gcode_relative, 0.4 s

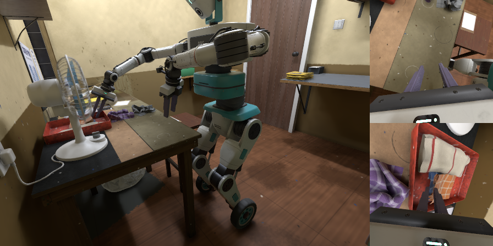R 658 -418 803, 54 0 -84, 84 1 54, 15. L 342 -20 853, -1 -38 -92, -88 -43 19, 50. Base. Camera 707 748 1134, -47 -80 -38, -85 53 -6

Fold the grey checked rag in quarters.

T1 G91 G1 X-22.7 Y6.7 Z44.7 A-0.2 B3.4 C0.0 S15.2
